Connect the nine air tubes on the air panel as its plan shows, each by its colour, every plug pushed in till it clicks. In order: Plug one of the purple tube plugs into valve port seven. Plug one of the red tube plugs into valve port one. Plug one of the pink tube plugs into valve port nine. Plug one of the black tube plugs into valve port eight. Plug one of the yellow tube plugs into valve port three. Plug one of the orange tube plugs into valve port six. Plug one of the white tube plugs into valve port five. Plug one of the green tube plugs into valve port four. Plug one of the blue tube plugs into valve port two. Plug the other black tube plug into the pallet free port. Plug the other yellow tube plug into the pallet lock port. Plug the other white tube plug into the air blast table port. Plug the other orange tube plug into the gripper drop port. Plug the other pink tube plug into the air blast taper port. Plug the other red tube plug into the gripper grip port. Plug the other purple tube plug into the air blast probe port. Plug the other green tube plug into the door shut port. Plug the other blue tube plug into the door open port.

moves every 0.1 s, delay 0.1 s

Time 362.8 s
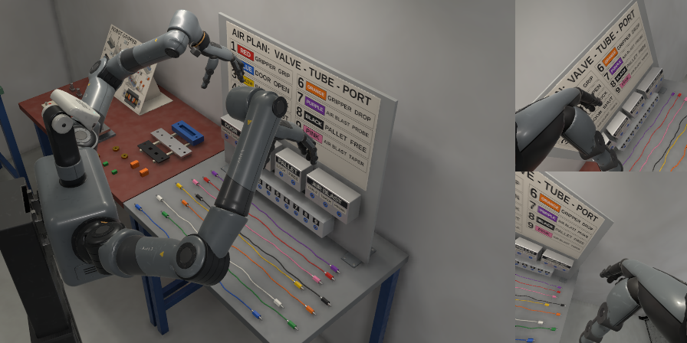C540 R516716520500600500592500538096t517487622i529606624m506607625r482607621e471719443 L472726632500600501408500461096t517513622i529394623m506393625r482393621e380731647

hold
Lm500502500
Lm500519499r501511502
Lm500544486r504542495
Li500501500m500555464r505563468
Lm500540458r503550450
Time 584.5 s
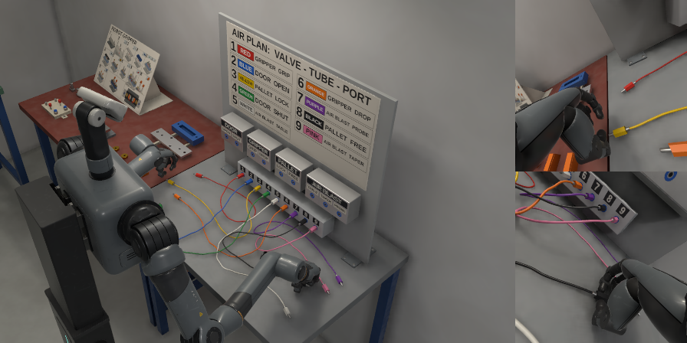C540 R537874552500600500561500579005t518530607i525559609m506544575r487540567e463820467 L409861686500600500458500409009t517472607i526436609m506456575r487460567e345829594

Rt500503499m500500497
R500502499499500500500t500504499i500497499m500500497r500500497
R500502499499500499500i500496499m500500497r500500497
R500502499498500494500m500500497r500500497
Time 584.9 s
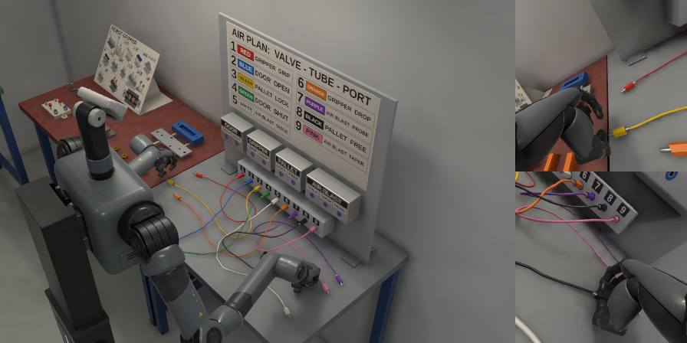C540 R536874552500600500561500579004t517531606i525558608m506544572r487540564e463820467 L409861686500600500458500409009t517472607i526436609m506456575r487460567e345829594

R499502499495500487500m500500497r500500497
R498502499492501481500
R498502500491501478500t501503500m500500497r500501497
R498503500490501476500
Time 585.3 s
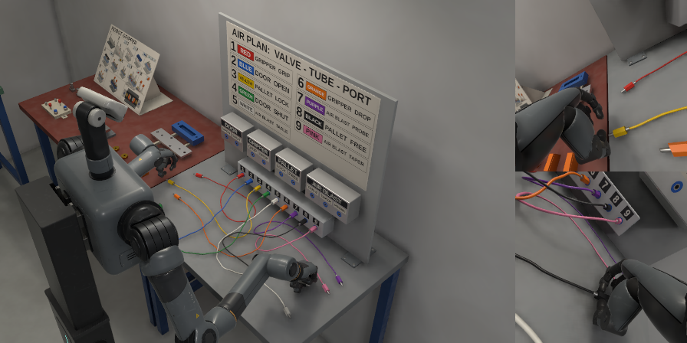C540 R537874552518598493561495579003t517531606i525558608m506544568r487540560e458822467 L409861686500600500458500409009t517472607i526436609m506456575r487460567e345829594

R498503500490501475500m500500497r500501498
R498504499490501475500
R499505499490501475500t501504500m500501498r500501499e473509514
R499505499491501478500
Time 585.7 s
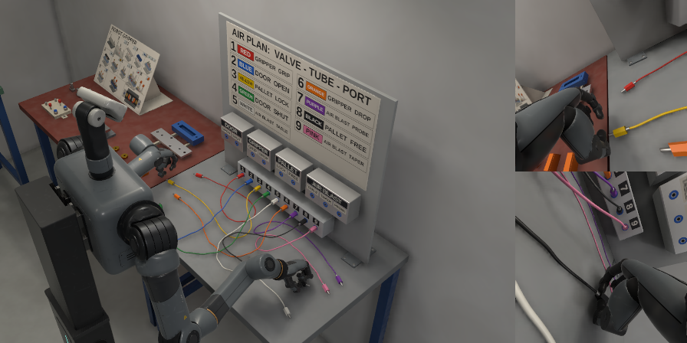C540 R537873552551584480558484580002t517532606i525557608m506544565r487541557e446828472 L409861686500600500458500409009t517472607i526436609m506456575r487460567e345829594

R499506499493500484500
R500506499496500490500
hold
R501506499
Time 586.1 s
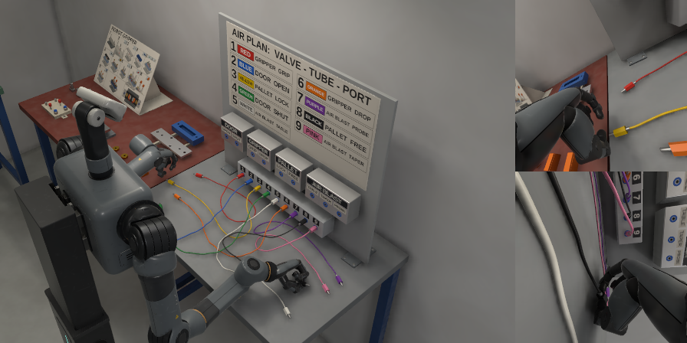C540 R538872552570566472553478582003t516532607i525557607m506545563r487542557e440829476 L409861686500600500458500409009t517472607i526436609m506456575r487460567e345829594

hold
hold
R501502499499500501500t503508497i500494499m500500501
R501498499498500502500t503512494i499490496r500500501
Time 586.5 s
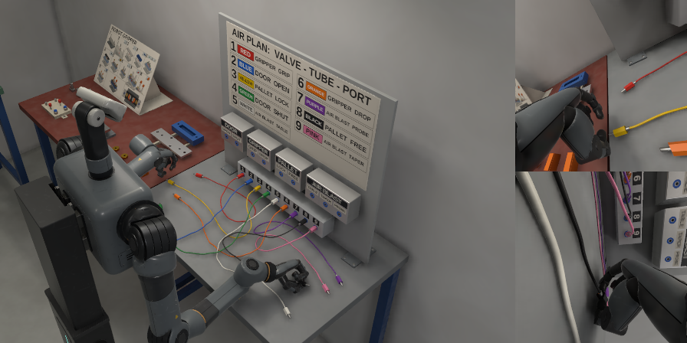C540 R537872552570566472553478582003t516532607i525557607m506545563r487542557e440829476 L409861686500600500458500409009t517472607i526436609m506456575r487460567e345829594

R501488501498499502500t503513494i499489495
R499475504498497503500t503512495m500500499r500501500
R496463508498493504500
R493456513499489504500i499489494
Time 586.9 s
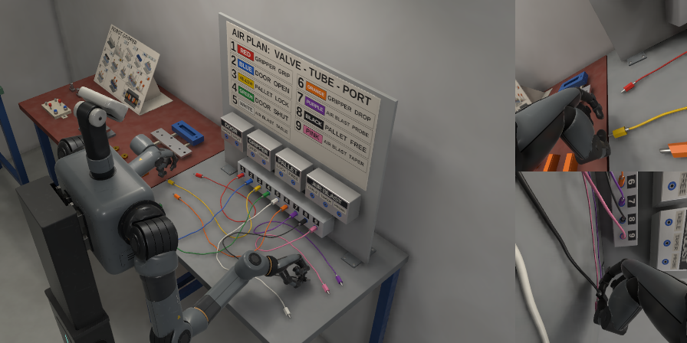C540 R537865553568568473551482584001t516533607i525557609m506545564r486543557e441829475 L409861686500600500458500409009t517472607i526436609m506456575r487460567e345829594

R491449520500484504500t504513494i499488493r500500499
R489445524500480504500i499487493e538484481
R488444525500479504500e544479482
R488445526501479504500
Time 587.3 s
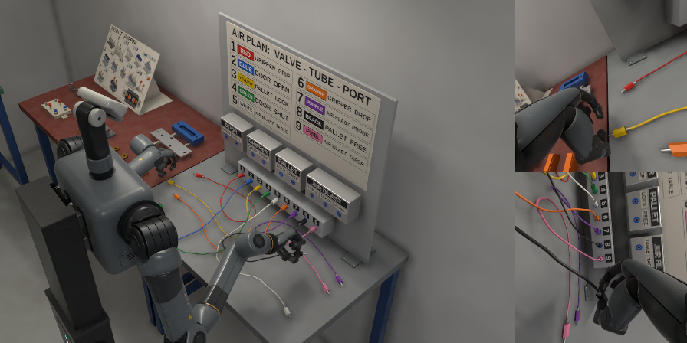C540 R533843562569572490529486595001t516533607i525557609m506545563r486543556e452824467 L409861686500600500458500409009t517472607i526436609m506456575r487460567e345829594

R487449529501479504500
R486455533500478503500
R485463539500477502500
R484471545501476502500
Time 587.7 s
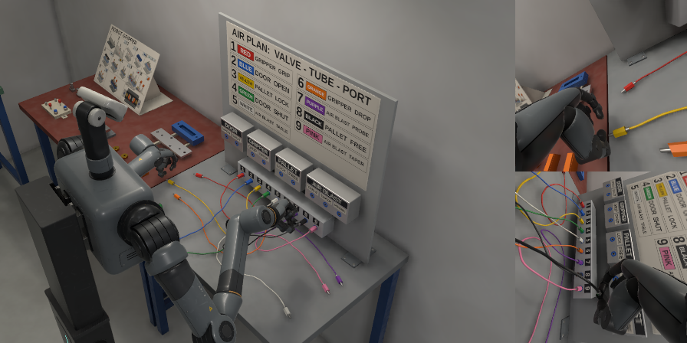C540 R526822576566575512497486599001t516533607i525557609m506545563r486543556e471814465 L409861686500600500458500409009t517472607i526436609m506456575r487460567e345829594

R483477550501476501500
R483482552501476501500
R487489547501479501500
R493497540501483501500e520490529
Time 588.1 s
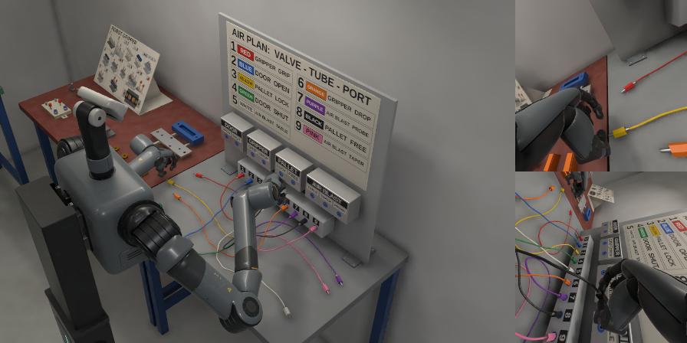C540 R519814598556575534463486592001t516533607i525557609m506545563r486543556e488806476 L409861686500600500458500409009t517472607i526436609m506456575r487460567e345829594

R501507530501489500500
R508515522501495500500
R512519515
R511519511
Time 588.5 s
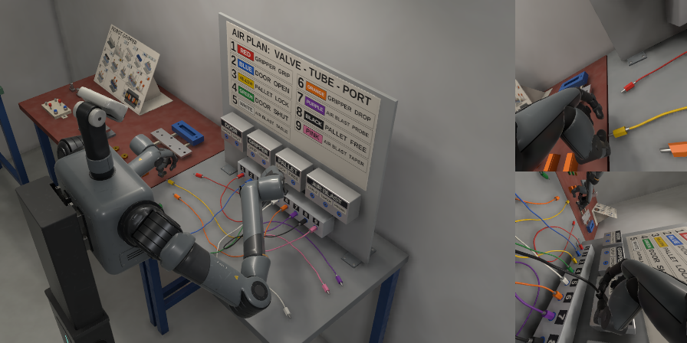C540 R520818611551575541451486586001t516533607i525557609m506545563r486543556e494803486 L409861686500600500458500409009t517472607i526436609m506456575r487460567e345829594

R508514507
R505508504
hold
R500501500500499500500
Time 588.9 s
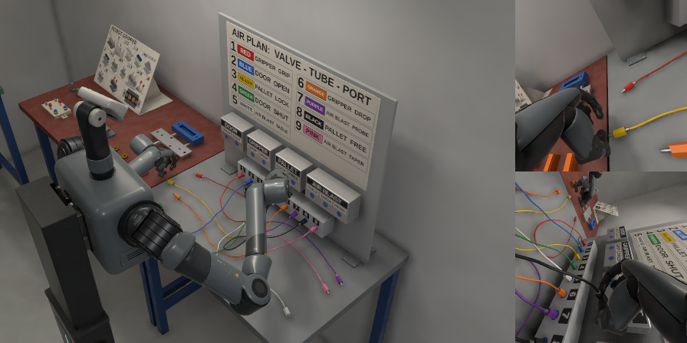C540 R523823613551576541451486586001t516533607i525557609m506545563r486543556e493804489 L409861686500600500458500409009t517472607i526436609m506456575r487460567e345829594

hold
R501500500500500500500
hold
R503498504500501500500
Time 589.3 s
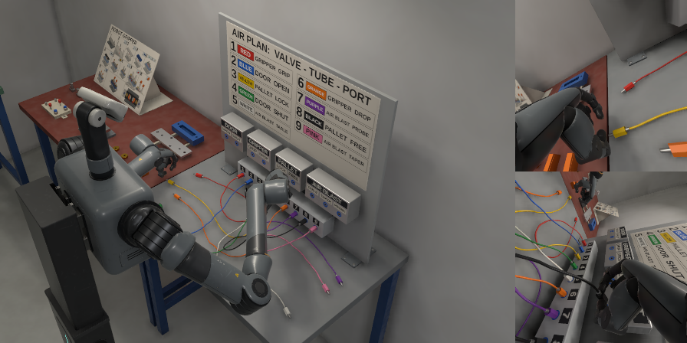C540 R523824613551576542451486586001t516533607i525557609m506545563r486543556e494804489 L409861686500600500458500409009t517472607i526436609m506456575r487460567e345829594

R506497507500502499500
R507498508501502498500t505514493i499487492
R506498507
R505498505501501499500
